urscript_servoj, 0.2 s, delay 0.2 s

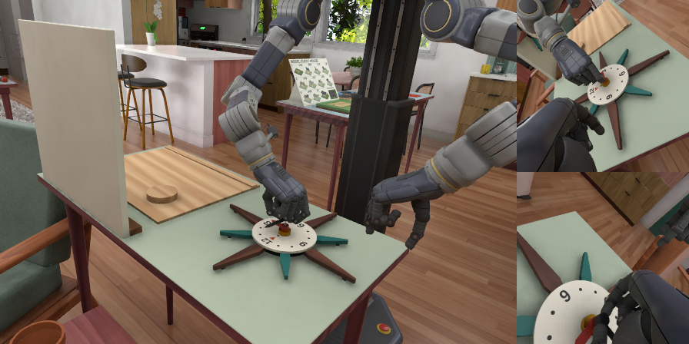R joints 4 41 -56 61 68 -71 -68, 440 81 827, -1 1 -100, -25 97 1, 3, tips 19 33 106, 18 58 108, 6 45 63, -10 43 56, -22 41 51. L joints 72 75 -106 80 117 -64 -86, 431 302 897, 0 0 -100, -13 99 0, 35, tips 15 -12 124, 15 -81 126, 7 -44 75, -10 -40 66, -22 -39 60. Torso joints 644. Base. Camera 1006 496 1217, -70 -62 -37, -68 73 6
servoj([0.0664, 0.7194, -0.9771, 1.0606, 1.1814, -1.2442, -1.1939]) # right
rq_move(246) # right
set_thumb([0.019, 0.033, 0.106]) # right
set_index([0.018, 0.058, 0.108]) # right
set_middle([0.006, 0.045, 0.063]) # right
set_ring([-0.010, 0.043, 0.056]) # right
set_little([-0.022, 0.041, 0.051]) # right
servoj([1.2543, 1.3145, -1.8474, 1.3906, 2.0412, -1.1238, -1.5013]) # left
rq_move(161) # left
set_thumb([0.015, -0.012, 0.124]) # left
set_index([0.015, -0.081, 0.126]) # left
set_middle([0.007, -0.044, 0.075]) # left
set_ring([-0.010, -0.040, 0.066]) # left
set_little([-0.022, -0.039, 0.060]) # left
set_torso([0.644])
set_base([0.000, 0.000, 0.0000])

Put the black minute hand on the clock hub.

servoj([0.0542, 0.7386, -0.9919, 1.0237, 1.2132, -1.2419, -1.2340]) # right
rq_move(254) # right
set_thumb([0.019, 0.035, 0.105]) # right
set_index([0.019, 0.053, 0.106]) # right
set_middle([0.006, 0.044, 0.063]) # right
set_little([-0.021, 0.041, 0.051]) # right
rq_move(162) # left
set_index([0.015, -0.081, 0.125]) # left
set_ring([-0.010, -0.041, 0.066]) # left
set_little([-0.021, -0.039, 0.060]) # left
set_base([0.000, 0.000, 0.0001])
